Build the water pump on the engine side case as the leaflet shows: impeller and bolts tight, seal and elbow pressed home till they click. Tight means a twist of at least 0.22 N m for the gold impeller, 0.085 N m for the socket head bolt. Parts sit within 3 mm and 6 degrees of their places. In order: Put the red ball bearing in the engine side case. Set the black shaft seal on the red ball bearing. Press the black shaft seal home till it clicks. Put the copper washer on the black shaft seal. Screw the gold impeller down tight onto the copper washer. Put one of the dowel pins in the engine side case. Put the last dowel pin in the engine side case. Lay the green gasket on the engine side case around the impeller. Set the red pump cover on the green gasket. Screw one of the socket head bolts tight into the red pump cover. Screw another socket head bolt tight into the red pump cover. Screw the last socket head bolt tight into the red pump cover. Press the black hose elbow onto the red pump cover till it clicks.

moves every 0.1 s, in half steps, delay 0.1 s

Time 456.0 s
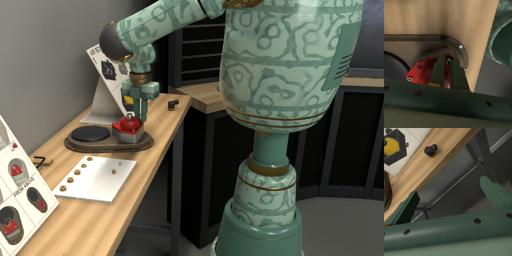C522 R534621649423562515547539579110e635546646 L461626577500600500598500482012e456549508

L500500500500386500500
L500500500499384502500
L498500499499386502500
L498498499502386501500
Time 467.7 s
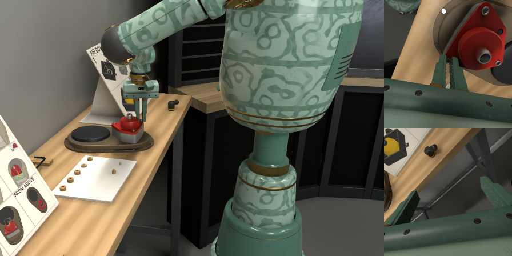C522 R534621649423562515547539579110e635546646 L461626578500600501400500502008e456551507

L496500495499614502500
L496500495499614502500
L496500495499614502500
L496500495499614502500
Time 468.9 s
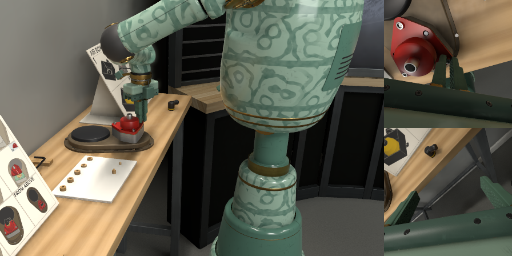C522 R534621649423562515547539579110e635546646 L461626577500600500580500559008e456550507

L495500501500614500500
L495500501500614500500e495492504
L497500501502608501510
L497500501502568501504
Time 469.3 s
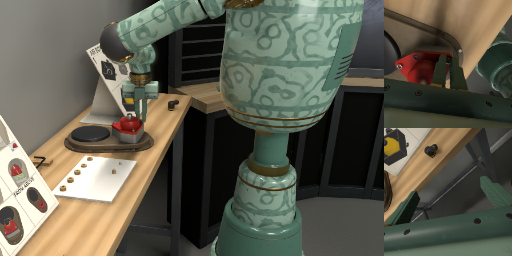C522 R534621649423562515547539579110e635546647 L461626577500600500598500482008e455549508

L497500501500518500500
L500500500500458500500
L500498500500412500500
L500498500500390500500
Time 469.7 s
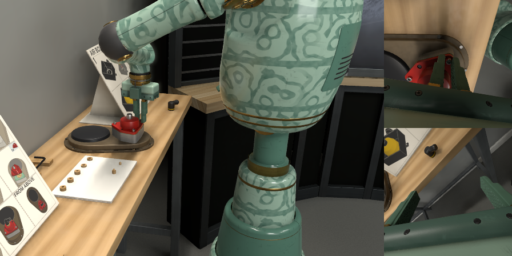C522 R534621649423562515547539579110e635546647 L461626577500600500598500483012e455549508

L500500500499386502500
L500500500499386502500
L500500500502386501500
L498498499502386501500
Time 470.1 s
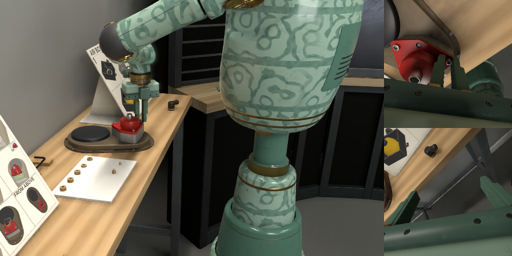C522 R534621649423562515547539579110e635546647 L461626577500600500580500560012e456549508

L498498499500386500500
L500498500500386500500
L500500500500386500500
L501500498500386500500
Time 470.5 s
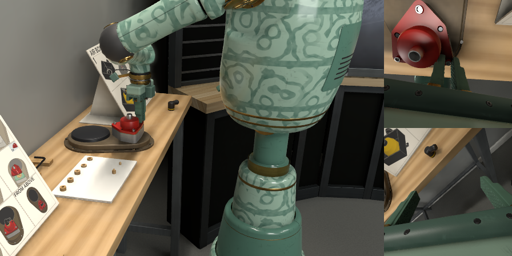C522 R534621649423562515547539579110e635546647 L461626577500600501510499600012e456550507

L501500498500386500500
L500500500500386500500
L500500500500386500500
L500498500500386500500
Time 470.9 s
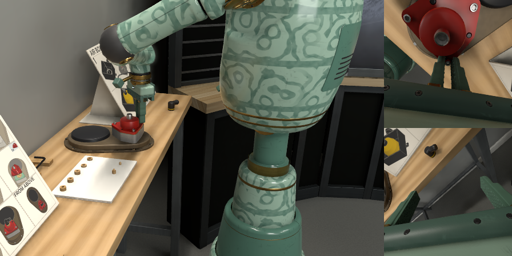C522 R534621649423562515547539579110e635546647 L461626577499600501433499574012e456550507

L500498500500386500500
L500498500500386500500
L500498500500386500500
L500498500500386500500
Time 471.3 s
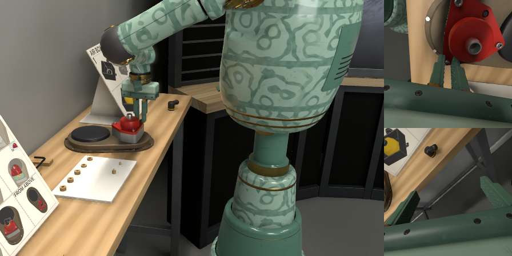C522 R534621649423562515547539579110e635546647 L461626577499600500400499501012e456551507

L500500500500386500500
L500500500500386500500
L500500500500386500500
L500500500500386500500
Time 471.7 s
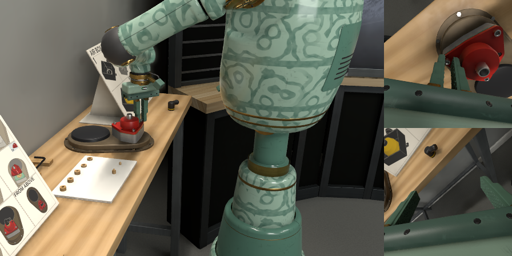C522 R534621649423562515547539579110e635546647 L461626577500600500431500427012e457552507

L500500500500384500500
L500498500500386500500
L500498500500386500500
L500500500500386500500e497496501
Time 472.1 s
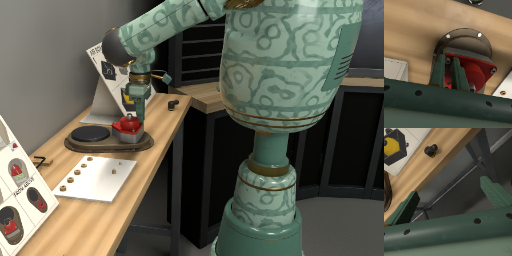C522 R534621649423562515547539579110e635546647 L461626577500600500507500400012e457552507

L501500498500392500500
L501498498501432503500
L501498498500474500500
L500500500500496500500
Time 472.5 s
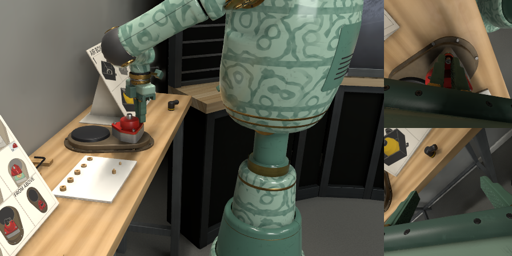C522 R534621649423562515547539579110e635546647 L461626577499600500563501423012e457552507

L500500500500500500488
hold
hold
hold
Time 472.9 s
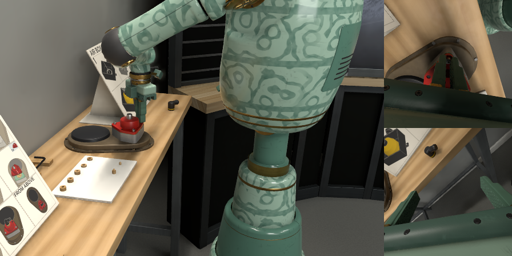C522 R534621649423562515547539579110e635546647 L461626577500600500564500423008e457552507

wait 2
L500500500500542500500
L500500500500584500500
L500500500500604500500
L500500500500606500500
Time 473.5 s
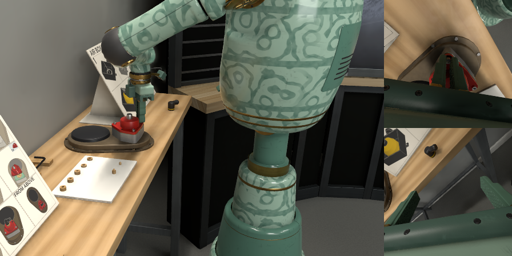C522 R534621649423562515547539579110e635546647 L461626577499600500530500405008e457552507

L501500498500606500500
L501500498500604500500
L501500498500604500500
L499500497498602499500
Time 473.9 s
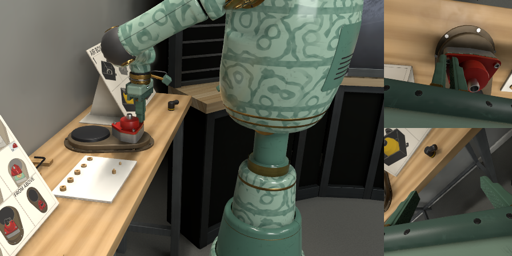C522 R534621649423562515547539579110e635546647 L461626577499600501456500410008e457551507

L500500496498604499500
L500500496500604500500
L499500495500604500500
L499500495499602502500
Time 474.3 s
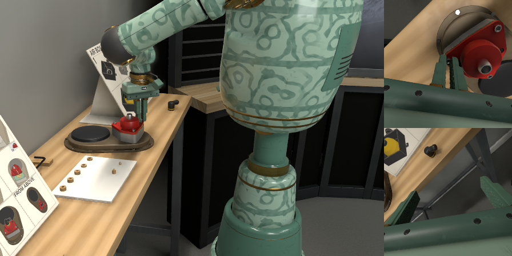C522 R534621649423562515547539579110e635546647 L461626578500600501406500465008e456551507

L499500495497594501500
L499500495497582501500
L496498495499574502500
L496498495499574502500
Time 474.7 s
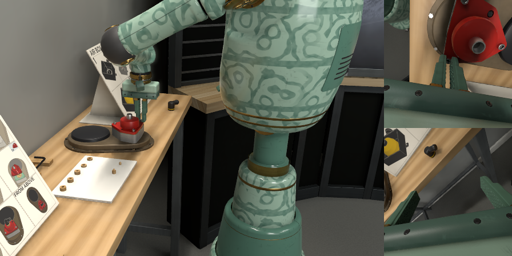C522 R534621649423562515547539579110e635546647 L461626578500600501404500529008e456551507

L496498495499574502500
L496498495499574502500
L496498495499574502500
L496498495499574502500
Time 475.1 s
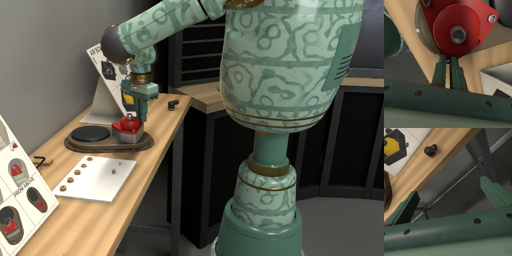C522 R534621649423562515547539579110e635546647 L461626578500600501433499574008e456551507

L493498496499574502500
L493498496499574502500
L493498496499574502500
L495498497499574502500
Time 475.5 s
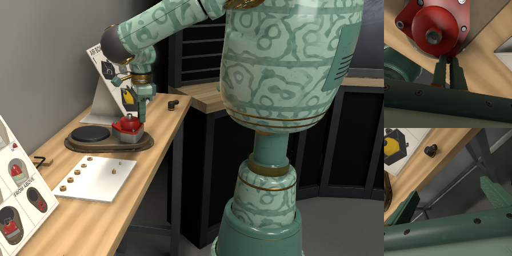C522 R534621649423562515547539579110e635546647 L462626577500600501480500598008e456550507

L494498499499574502500e496490502
L494498499499574502500
L494498499501574503500
L494498499502574501500
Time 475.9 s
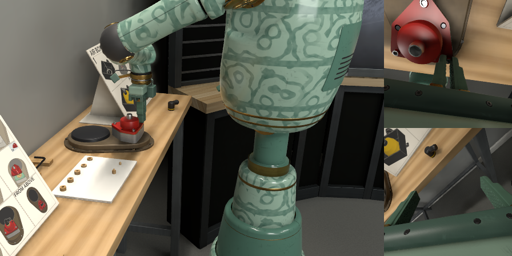C522 R534621649423562515547539579110e635546647 L462626577500600500534500594008e456549508

L494498499500574500500
L494498499500574500500
L496498500501574503500
L495498501501572503500
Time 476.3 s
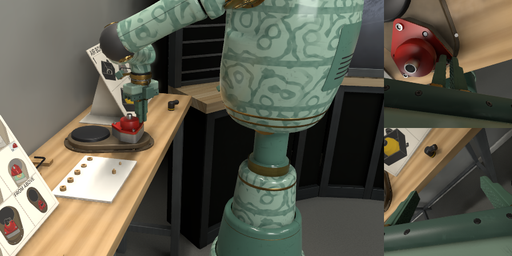C522 R534621649423562515547539579110e635546647 L461626577500600500578500563008e456549508

L495498501500572500500
L495498501500574500500
L496498500502574501500
L497498501502576501500
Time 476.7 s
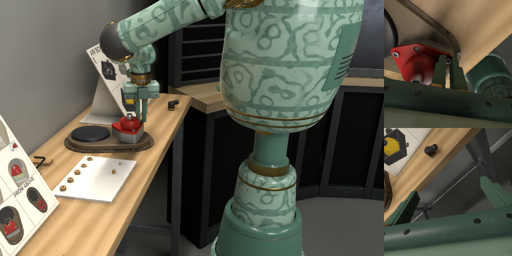C522 R534621649423562515547539579110e635546647 L461626577500600500599500514008e456549508

L497498501500574500500
L497498501500570500500
L497498501500544500500
hold
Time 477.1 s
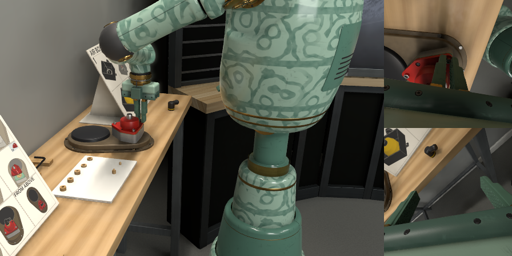C522 R534621649423562515547539579110e635546647 L461626577500600500593500464008e456549508

hold
hold
L497498501502500501510
L497498501502500501504
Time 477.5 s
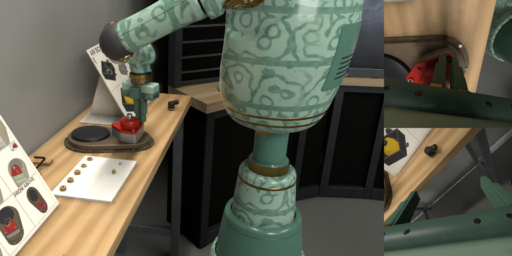C522 R534621649423562515547539579110e635546647 L461626577500600500592500461011e455549508

L500498500500476500500
L502500501500436500500
L502500501500406500500
L501500498500396500500
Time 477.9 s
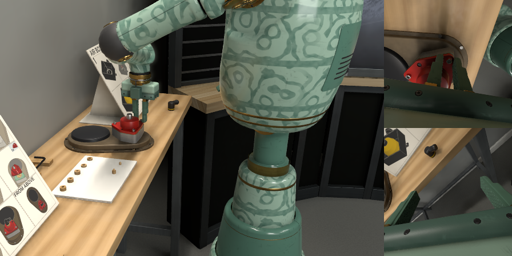C522 R534621649423562515547539579110e635546647 L461626577500600500599500489018e456549508

L501498498500394500500
L500498500500396500500
L500500500500396500500
L500500500499394502500
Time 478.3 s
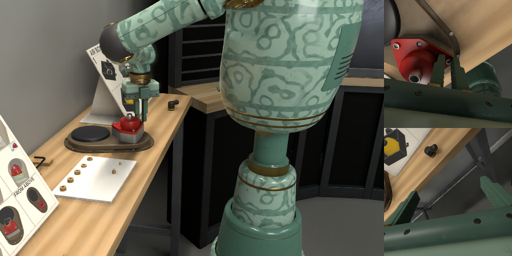C522 R534621649423562515547539579110e635546647 L461626577500600501579500561012e456550507

L500500500499394502500
L500500500500394500500
L501500498500394500500
L499500497500394500500e497496501
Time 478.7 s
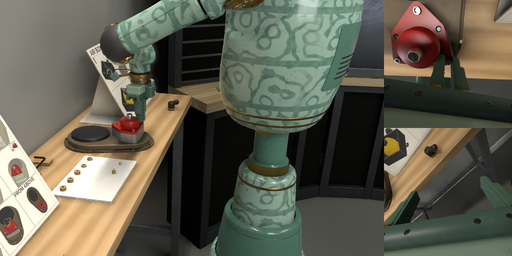C522 R534621649423562515547539579110e635546647 L461626577500600500514500599012e456550507

L500498500500396500500
L500498500500396500500
L502500501500396500500
L501500498500396500500
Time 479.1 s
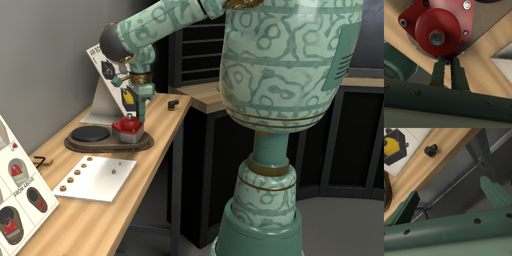C522 R534621649423562515547539579110e635546647 L461626577500600500443500582012e456550508

L501500498500394500500
L500500500500394500500
L500500500500396500500
L500498500500396500500
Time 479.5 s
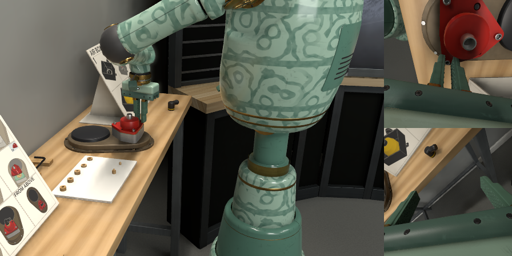C522 R534621649423562515547539579110e635546647 L461626577500600500402500520012e456550507

L500498500500394500500
L500498500500394500500
L500500500500418500500
L500500500500460500500
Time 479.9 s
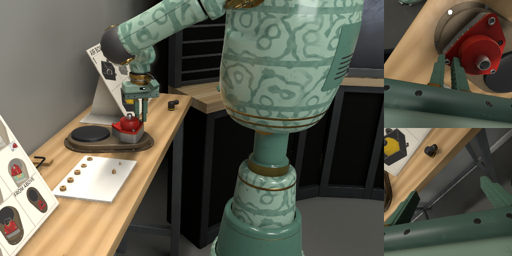C522 R534621649423562515547539579110e635546647 L461626577500600500415500447012e456551507

hold
hold
L501500498500500500488
hold
